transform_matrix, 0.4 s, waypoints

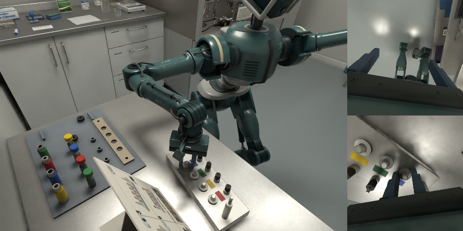R 382 -448 45, -1 0 -100, -51 -86 0, 27. L 377 177 289, 0 0 -100, 0 -100 0, 110. Base. Camera 775 -654 606, -72 28 -63, 35 94 3
right matrix: 0.858 -0.513 -0.010 0.382 -0.513 -0.858 0.001 -0.448 -0.009 0.004 -1.000 0.045; gripper: 0.027
left matrix: 1.000 0.000 0.001 0.377 0.000 -1.000 0.000 0.177 0.001 0.000 -1.000 0.289; gripper: 0.110
base: 0.000 0.000 0.000

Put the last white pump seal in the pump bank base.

right matrix: 0.858 -0.513 -0.008 0.382 -0.513 -0.858 0.001 -0.448 -0.008 0.003 -1.000 0.042; gripper: 0.000
